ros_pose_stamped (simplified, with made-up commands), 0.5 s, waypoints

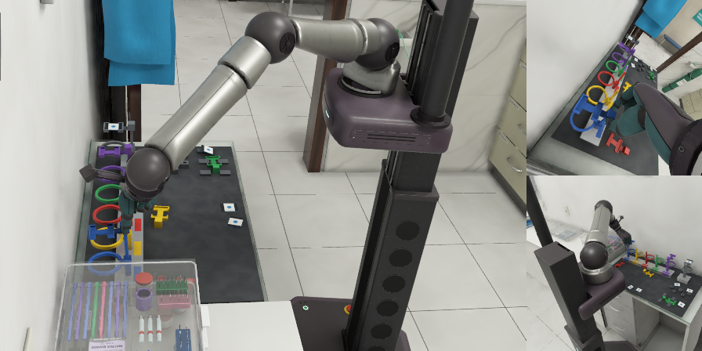R 583 342 966, 14 3 -99, 13 -99 -1, 5, tips 16 32 124, 17 59 125, 6 45 63, -10 43 56, -22 42 51. Base. Camera 403 1453 1812, -7 -84 -54, -100 2 9
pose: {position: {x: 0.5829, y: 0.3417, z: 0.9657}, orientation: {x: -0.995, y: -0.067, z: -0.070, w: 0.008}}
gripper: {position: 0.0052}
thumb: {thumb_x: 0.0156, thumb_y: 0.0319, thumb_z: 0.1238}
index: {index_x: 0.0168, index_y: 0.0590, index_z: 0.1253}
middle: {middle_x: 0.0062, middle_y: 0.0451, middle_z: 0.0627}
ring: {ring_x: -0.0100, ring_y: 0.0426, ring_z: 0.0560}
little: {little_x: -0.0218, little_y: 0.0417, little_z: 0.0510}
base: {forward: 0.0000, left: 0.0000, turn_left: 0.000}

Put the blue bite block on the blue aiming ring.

pose: {position: {x: 0.5815, y: 0.3424, z: 0.9485}, orientation: {x: -0.995, y: -0.063, z: -0.071, w: -0.002}}
gripper: {position: 0.0000}
thumb: {thumb_x: 0.0181, thumb_y: 0.0499, thumb_z: 0.1178}
index: {index_x: 0.0190, index_y: 0.0424, index_z: 0.1187}
middle: {middle_x: 0.0061, middle_y: 0.0451, middle_z: 0.0627}
ring: {ring_x: -0.0103, ring_y: 0.0425, ring_z: 0.0561}
little: {little_x: -0.0214, little_y: 0.0416, little_z: 0.0516}
base: {forward: 0.0002, left: 0.0000, turn_left: 0.000}
